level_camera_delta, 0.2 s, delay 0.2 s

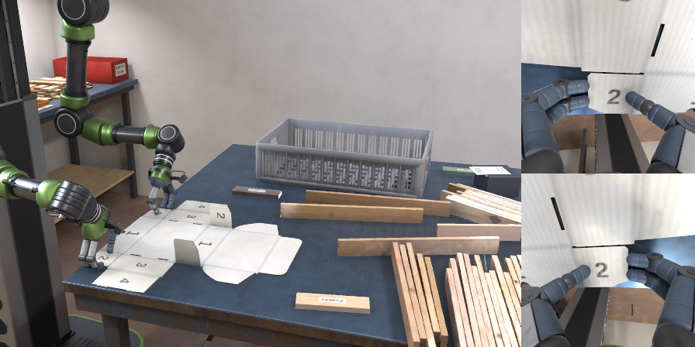R -419 714 1305, 4 99 13, -30 14 -94, 45, tips 0 -31 130, 12 31 131, -12 31 130. L -320 714 1616, -4 99 -13, -30 -14 -94, 45, tips 0 31 130, 12 -31 130, -12 -31 130. Base. Camera 717, 0 34 94, 100 1 0

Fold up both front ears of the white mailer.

R502477507500500500500t500500500i500499500m500499500 L498477493500500500499t500500500i500501500m500502500 B500500500
